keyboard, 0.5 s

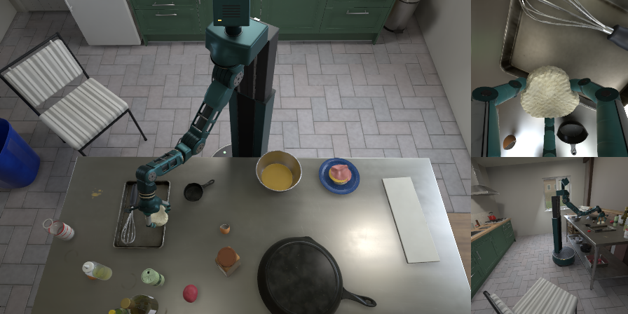R -382 1324 430, 2 100 -9, 13 9 99, 75, tips 0 -50 152, 38 22 153, -38 22 153. Base. Camera 2306, -2 88 48, 100 2 0

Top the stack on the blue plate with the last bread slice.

> d118 r15 s3 i3 q15 l2 x15
